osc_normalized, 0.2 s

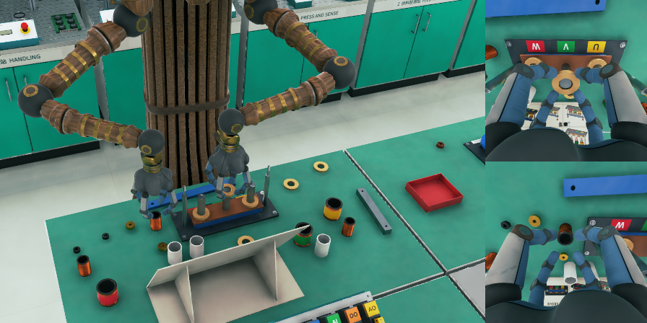R 596 -273 99, 0 0 -100, 63 77 0, 52, tips 0 -36 179, 36 0 178, 0 36 179, -35 0 179. L 609 -27 145, 0 0 -100, -77 63 0, 55, tips 0 37 178, 37 1 178, 0 -37 178, -36 0 178. Base. Camera 1941 -467 1478, -71 26 -65, 30 95 6

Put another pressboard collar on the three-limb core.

[0.000, 0.000, 0.000, 0.000, 0.000, 0.000, 0.47, 0.000, 0.000, 0.000, 0.000, 0.000, 0.000, 0.000, 0.000, 0.000, 0.000, 0.000, 0.000, -0.004, 0.002, -0.090, 0.000, 0.000, 0.000, 0.48, 0.000, 0.000, 0.000, 0.000, 0.000, 0.000, 0.000, 0.000, 0.000, 0.000, 0.000, 0.000, 0.000, 0.000, 0.000]
